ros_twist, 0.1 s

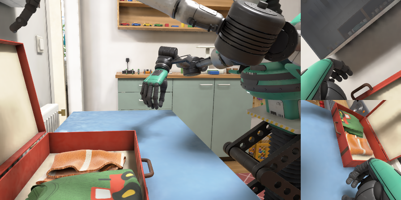R 441 -121 140, -1 0 -100, 64 77 0, 23, tips 15 28 124, 21 65 125, 4 65 125, -13 66 121, -28 68 109. L 837 182 402, 64 0 -77, -77 -1 -64, 70, tips 15 -4 125, 21 -89 125, 4 -89 125, -12 -90 122, -27 -90 109. Base. Camera 590 729 304, -14 -98 -17, -99 14 1

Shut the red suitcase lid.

right_twist: {linear: {x: 0.000, y: 0.000, z: 0.000}, angular: {x: 0.00, y: 0.00, z: 0.00}}
right_gripper: {position: 0.023}
right_thumb: {thumb_x: 0.000, thumb_y: 0.000, thumb_z: 0.000}
right_index: {index_x: 0.000, index_y: 0.000, index_z: 0.000}
right_middle: {middle_x: 0.000, middle_y: 0.000, middle_z: 0.000}
right_ring: {ring_x: 0.000, ring_y: 0.000, ring_z: 0.000}
right_little: {little_x: 0.000, little_y: 0.000, little_z: 0.000}
left_twist: {linear: {x: 0.060, y: 0.002, z: -0.038}, angular: {x: 0.00, y: 0.00, z: 0.00}}
left_gripper: {position: 0.070}
left_thumb: {thumb_x: 0.000, thumb_y: 0.000, thumb_z: 0.000}
left_index: {index_x: 0.000, index_y: 0.000, index_z: 0.000}
left_middle: {middle_x: 0.000, middle_y: 0.000, middle_z: 0.000}
left_ring: {ring_x: 0.000, ring_y: 0.000, ring_z: 0.000}
left_little: {little_x: 0.000, little_y: 0.000, little_z: 0.000}
cmd_vel: {linear: {x: 0.000, y: 0.000}, angular: {z: 0.00}}
